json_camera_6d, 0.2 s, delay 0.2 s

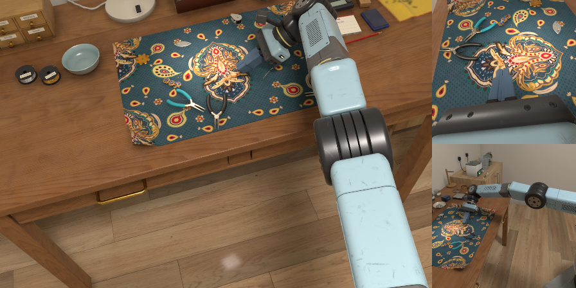R 71 -202 1148, -72 48 50, -23 -84 48, 0. Camera 873, -8 -56 -83
{"arm": {"position": [0.071, -0.202, 1.148], "rotation": [-0.652, -0.236, -0.721, -0.229, -0.845, 0.484], "gripper": 0.000}}

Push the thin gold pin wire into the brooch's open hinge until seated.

{"arm": {"position": [0.070, -0.202, 1.147], "rotation": [-0.652, -0.236, -0.721, -0.229, -0.845, 0.484], "gripper": 0.002}}
